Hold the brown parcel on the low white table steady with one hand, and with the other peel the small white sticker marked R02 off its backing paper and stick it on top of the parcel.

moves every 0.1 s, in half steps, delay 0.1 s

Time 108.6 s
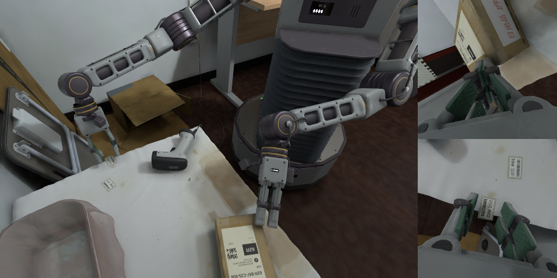C547 R412646373518594472416500446043e471580462 L534632308485557419514582556000e635597396

R487504526523500516500
R491502519517500511500
R493500513512500508500
R499498507507500504500
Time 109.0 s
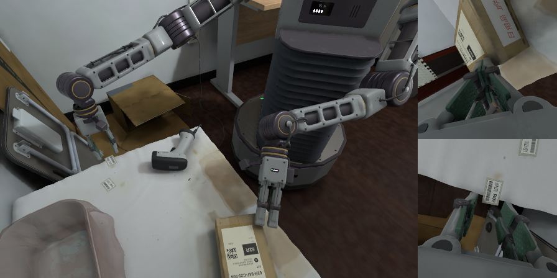C547 R409647377508599488416500446043e470578461 L534632308485557419514582556000e635597396

hold
hold
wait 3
R504496501
hold
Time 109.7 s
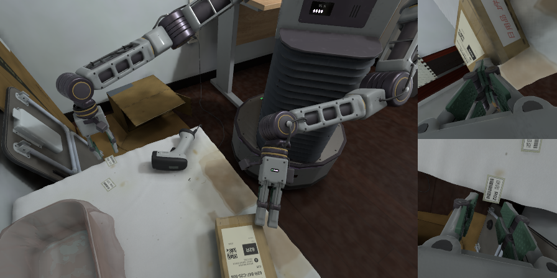C547 R409647378507599490416500446043e470577460 L534632308485557419514582556000e635597396

hold
R501496501
hold
R501498501499498501500
R500502500499492501500
R500506500500490500500
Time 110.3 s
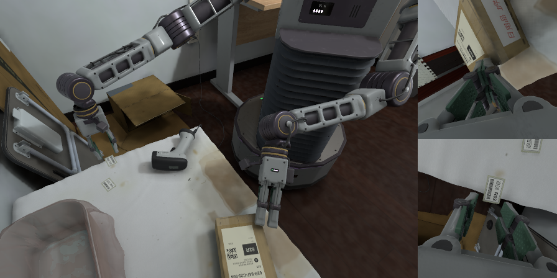C547 R409647378507599489416500446043e470578460 L534632308485557419514582556000e635597396

R501508499
R503508500
R501508501
R503506503
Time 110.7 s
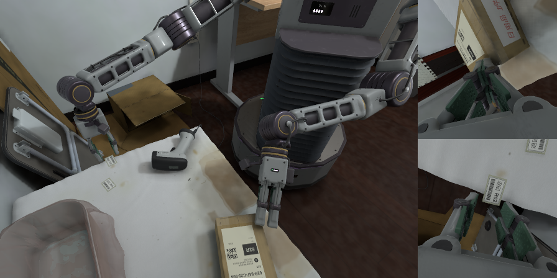C547 R409650377507599490418500442043e471578458 L534632308485557419514582556000e635597396

hold
hold
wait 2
R501496501
R501496501500500500481
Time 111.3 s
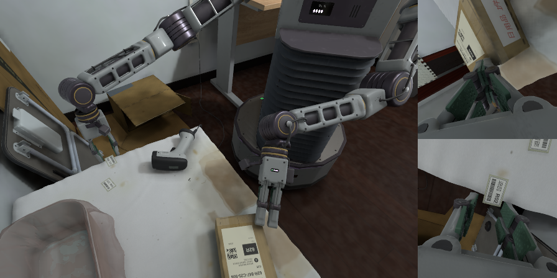C547 R409651378507599490418500442043e471578458 L534632308485557419514582556000e635597396

hold
hold
hold
hold
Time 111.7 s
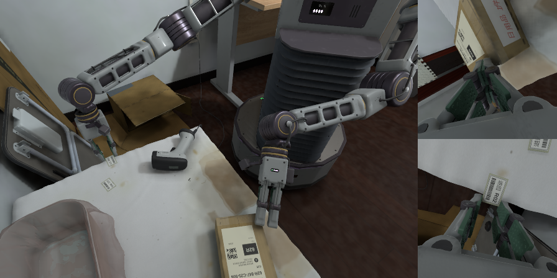C547 R409651378507599490418500442029e471578458 L534632308485557419514582556000e635597396

R501496501500500500494
hold
hold
R503472503
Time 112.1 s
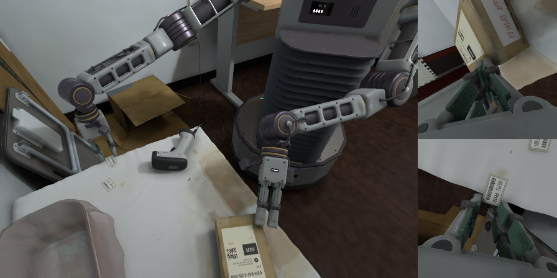C547 R409651378508599490418500442028e471578457 L534632308485557419514582556000e635597396

R506446500
R517420491500496503500
R532408480503490503500
R550408470503482503500
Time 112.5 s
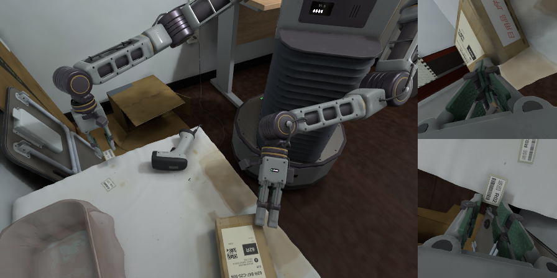C547 R411639376506599490420499441028e470577461 L534632308485557419514582556000e635597396

R561418461504478501500e497482483
R569428452504478504500
R572436446506476505500
R578454439504474507500
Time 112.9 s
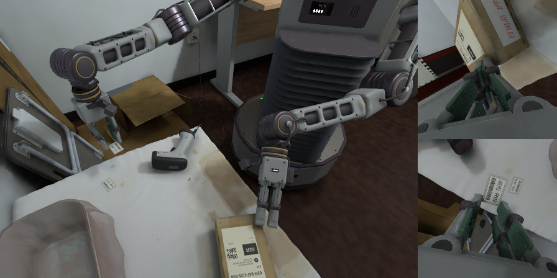C547 R424623367504600494430499429028e468574460 L534632308485557419514582556000e635597396

R581470433505474510500
R582484429505472513500
R582490429505472513500
R582494429505472513500
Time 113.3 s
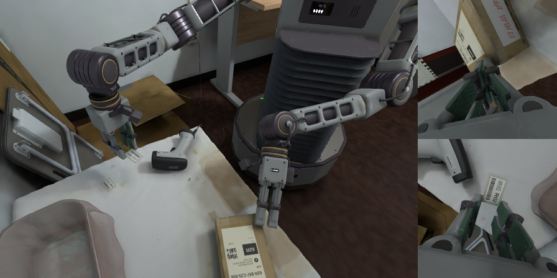C547 R441618352498600498446497416028e472574449 L534632308485557419514582556000e635597396

R582494429503472514500
R581492428503474514500
R581492428503474514500 L501504501
R581494428505472513500e547480432
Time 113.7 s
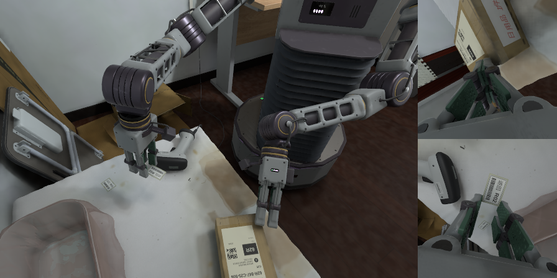C547 R458617337488599501464496407028e480573436 L534632308485557419514582556000e635597396

R582494429505472513500 L503502500
R581492428503474514500
R584494428502472513500
R584492428502472513500
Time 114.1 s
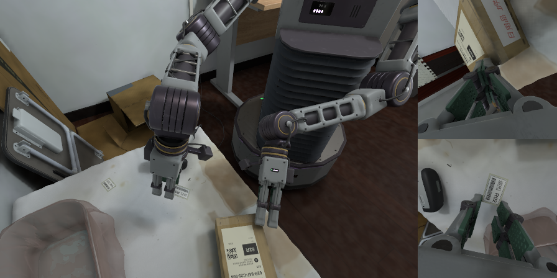C547 R475617321479598501484497401028e491569422 L534632308485557419514582556000e634597396

R584494430503472514500
R588502440503474514500
R592510457502476513500
R586518478499482510500
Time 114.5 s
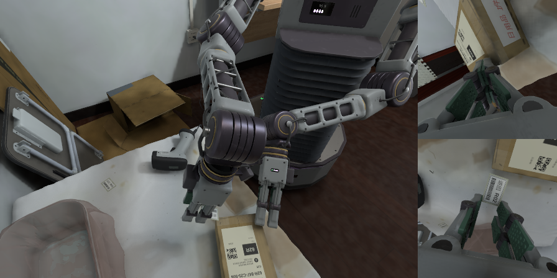C547 R493617307469595499504500400028e507564409 L534632308485557419514582556000e634597396

R571520497497488509500
R554520507500492506500
R537514507500494503500 L501504501
R521506503
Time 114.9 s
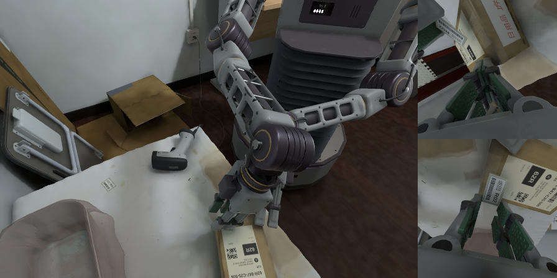C547 R507622305464593496513500401028e513568408 L534632308485557419514582556000e634597396

R509500503500500500500 L501502501
hold
L503502500
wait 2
R500496503e500492497
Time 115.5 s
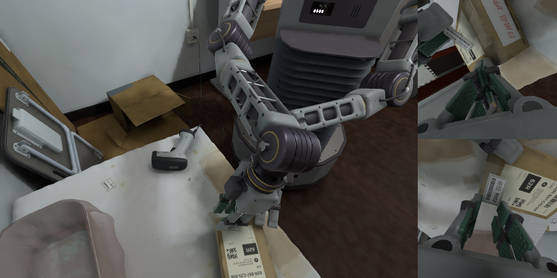C547 R508623305464593495513500401028e514569408 L534632308485557419514582556000e634597397

R497498503
hold
hold
hold
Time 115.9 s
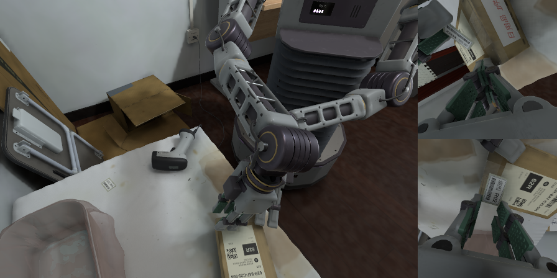C547 R508623306464593495513500401028e513568408 L534632308485557419514582556000e634597397

R502498504 L503492500
R502500504 L500482500
R500502506 L489472500
R500502506 L475470501
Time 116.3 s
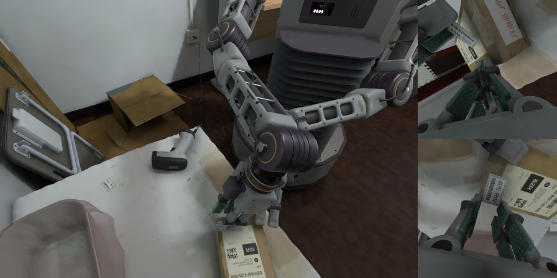C547 R508623306464593495513500401028e513569408 L534630307485558420514582556000e634596396

R500504506 L469478501
R502502504 L469488501
L477498501
L487502502
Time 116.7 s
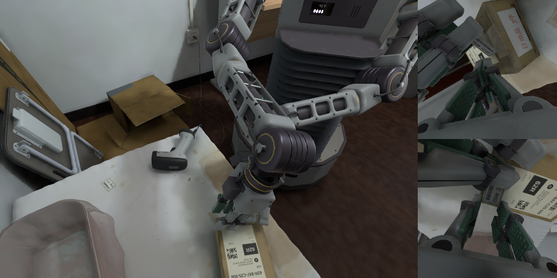C547 R508625307464593495513500401028e512569409 L527627307485558420514582556000e628592396

L496502502
hold
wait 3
R503496503
hold
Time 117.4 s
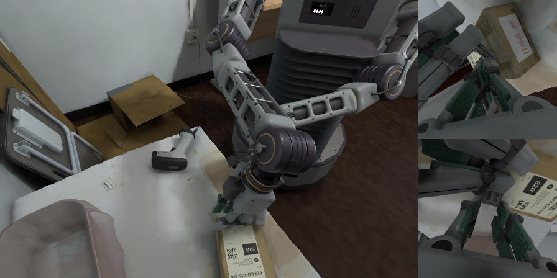C547 R508625307464593495513500401028e512569409 L526628307485558420514582556000e626591397

hold
R501496501
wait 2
L501498501
L501500501
L501502501
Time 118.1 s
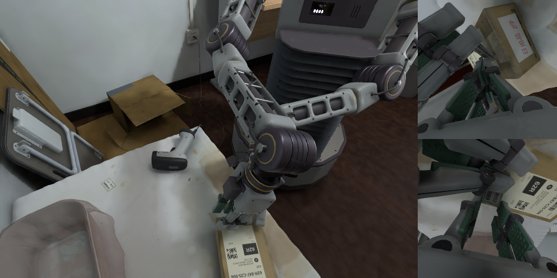C547 R508625307464593495513500401028e513569409 L526628307485558420514582556000e626591397

L504502501
L504504501
L507504501
L507504501
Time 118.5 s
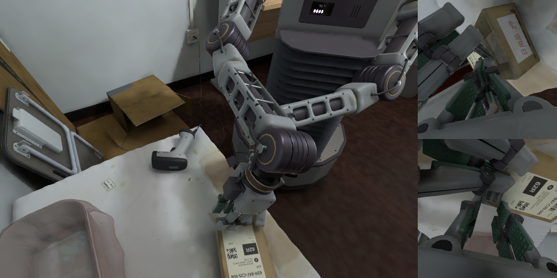C547 R508625307464593495513500401029e513570409 L526628307485557419514582556000e626591397

L507504501
L507502501
L510504501
hold
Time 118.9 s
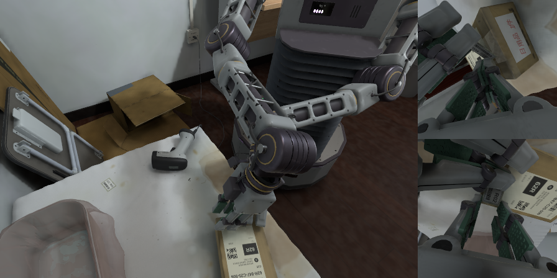C547 R508625307464593495513500401029e513570409 L527629307485557419514582556000e627592397

hold
hold
hold
L503494503
L504490501
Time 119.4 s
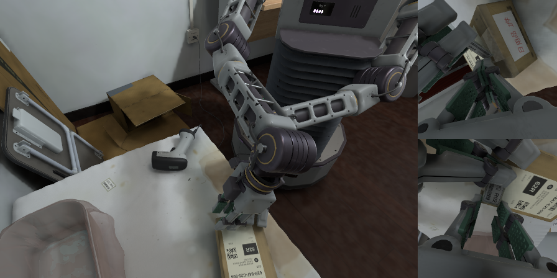C547 R508625307464593495513500401028e513569409 L528629307485557420514582556000e627593397

L499486501
L493486499
L489488500
L490492499
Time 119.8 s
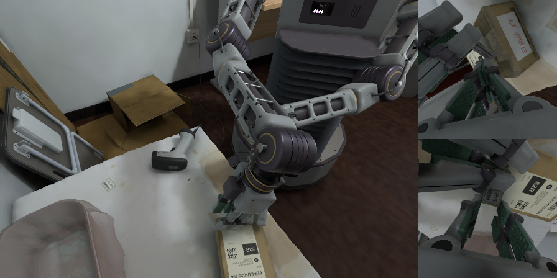C547 R508624307464593495513500401028e513569409 L527628307485558420514582556000e626592397

L494496500
L497498500
L501500501
L504498501
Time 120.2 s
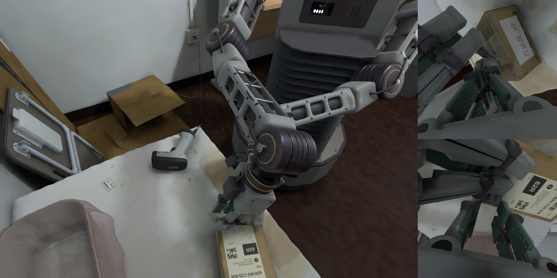C547 R508625307464593495513500401028e513569409 L525628307485558420514582556000e624590397

L506500503
L509502503
L509502503
L509500503e504498493
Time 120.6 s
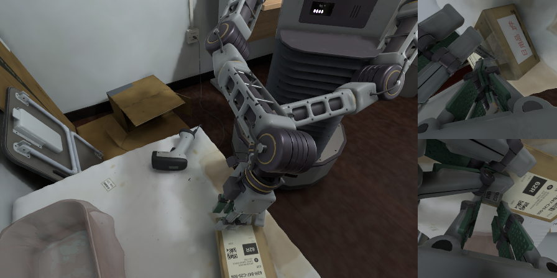C547 R508625307464593495513500401028e513569409 L526628307485558420514582556000e625591397

L507500501
L507500501
L507500501
L507500501
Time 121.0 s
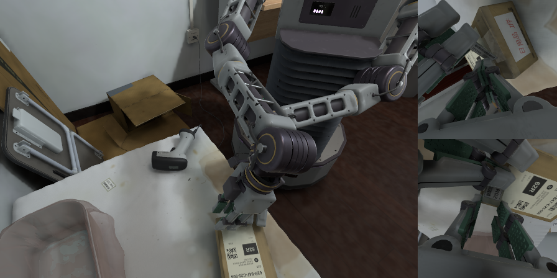C547 R508625307464593495513500401028e513570409 L527629307485558420514582556000e627592396

L510498501
L511496502
L511492502
L511492502
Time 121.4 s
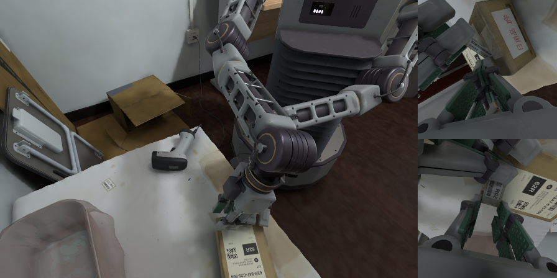C547 R508625307464593495513500401028e513569409 L529629308485558420514582556000e629593396

L510494501
hold
hold
hold
L497494500
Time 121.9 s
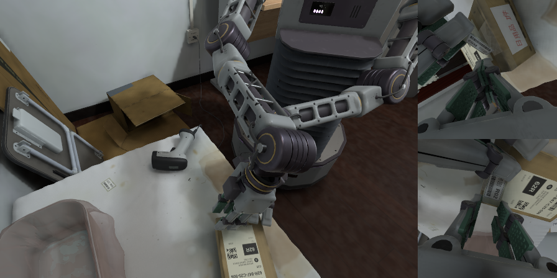C547 R508625307464593495513500401028e513569409 L530629308485558420514582556000e630594396

L493494502
L489492500
L487490499
L486490498
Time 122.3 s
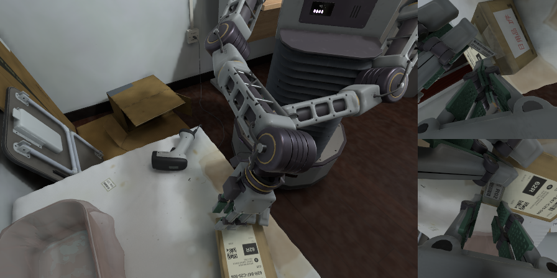C547 R508625307464593495513500401028e513570409 L528628307485558420514582556000e628593396

L486492501
L492496500
L496498502
hold
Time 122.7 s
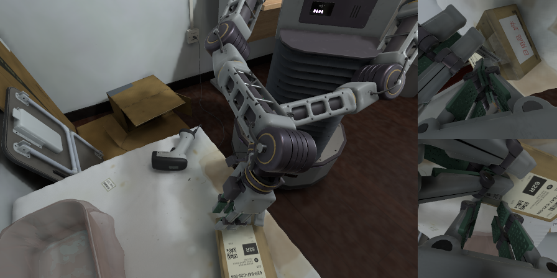C547 R508625307464593495513500401028e513569409 L525628307485558420514582556000e625590397

L503498503
L507500501
L509502503
L509502503
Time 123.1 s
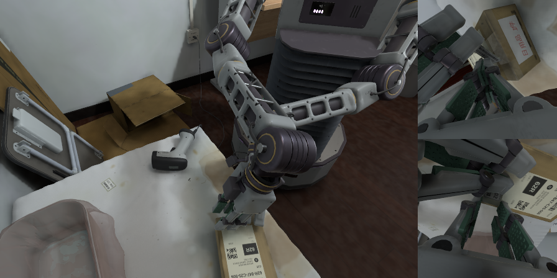C547 R508625307464593495513500401028e513570409 L526628307485557420514582556000e625591397

L507502501
L507500501
L507500501
L507500501
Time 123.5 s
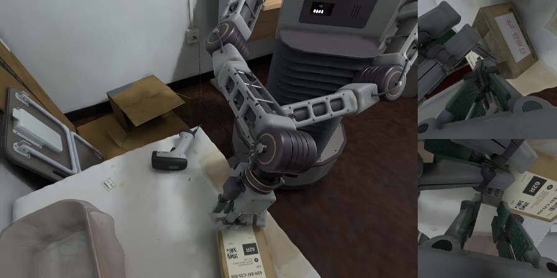C547 R508625307464593495513500401028e513570409 L527629307485557420514582556000e626592397

L507500501
L507502501
hold
L504498501
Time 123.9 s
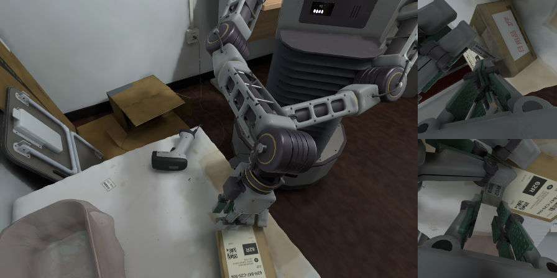C547 R508625307464593495513500401028e513570409 L528629307485557420514582556000e627593397

hold
hold
hold
hold
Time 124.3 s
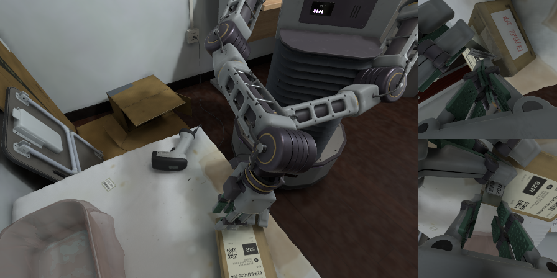C547 R508625307464593495513500401028e513569409 L528630307485558420514582556000e628593397

hold
hold
hold
hold
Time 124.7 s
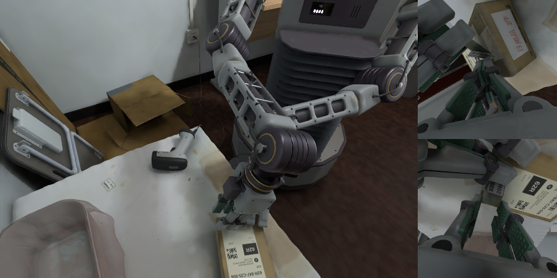C547 R508625307464593495513500401028e513569409 L528630307485558420514582556000e628593397

hold
hold
hold
hold
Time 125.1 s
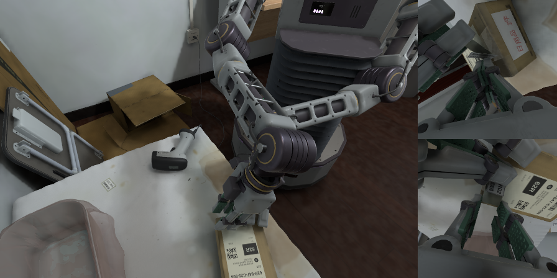C547 R508625307464593495513500401028e513569409 L528630307485558420514582556000e628593397

hold
L501498501
R500496503 L503500503
R499498501 L503502503
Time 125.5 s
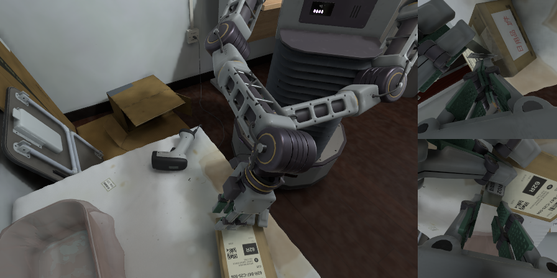C547 R508625307464593495513500401028e513570409 L528630307485558420514582556000e628593397

R496500502 L501502501
R494500500 L499502501
R492502500 L497502500
R490500499 L500502500
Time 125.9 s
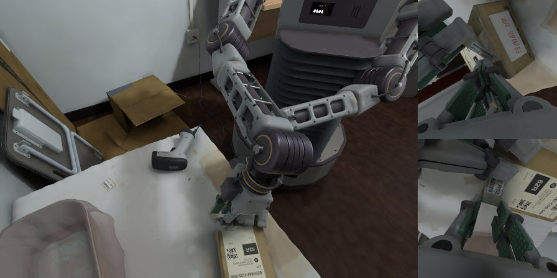C547 R506625306464593495513500401028e512570409 L528631308485557419514582556000e627593397

R486500501 L501502501
R482500499 L503502500
R479500499
R477496498
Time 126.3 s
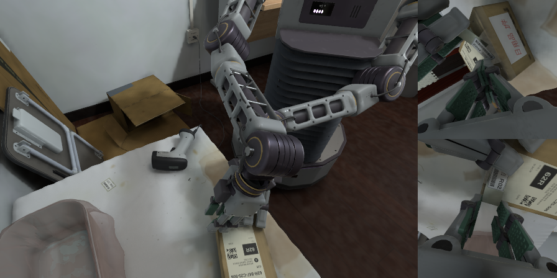C547 R503626306464593495513500401028e512569409 L527631307485557419514582556000e627593397

R477496498
R480494498 L504500501
R484492499
R489490500
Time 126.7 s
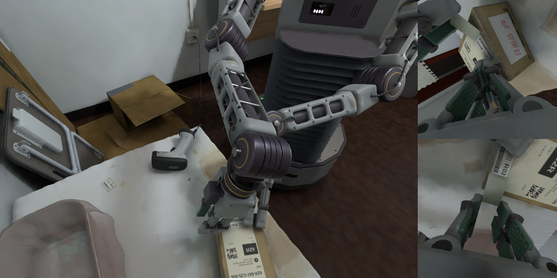C547 R498626305464593495513500401028e512568408 L527631307485557420514582556000e627593397

R493490502
hold
hold
R501496501
hold
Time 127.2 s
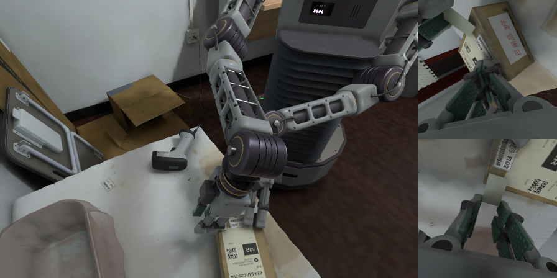C547 R496625305464593495513500401028e511567408 L527631307485557419514582556000e627593397

R501494501 L503498500
R503484503499502499500 L501492501
R506476503497504494500 L506484503
R511482500495510485500 L519482504
R517492499493514475500 L530488503e529512492
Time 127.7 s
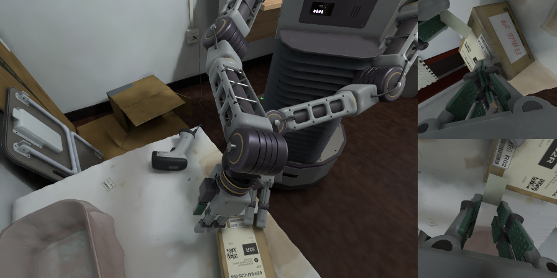C547 R497623305466594495512499401028e510567409 L528630308485558420514582556000e627593397

R520498499492516471500 L531496502e528512493
R520498499492518471500 L526500502e521510498
R518498498492518471500 L514506502e510506501
R520498499492518471500 L506506503
